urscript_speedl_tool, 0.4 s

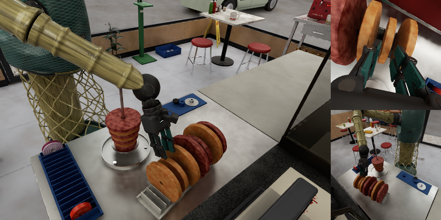R 23 561 509, 29 92 -25, -68 1 -74, 29. Camera 744, 3 60 80, 100 -5 0

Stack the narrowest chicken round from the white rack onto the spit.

speedl(in_tool([0.000, 0.001, 0.126, 0.00, 0.00, 0.00]), a=5)
rq_move(189)
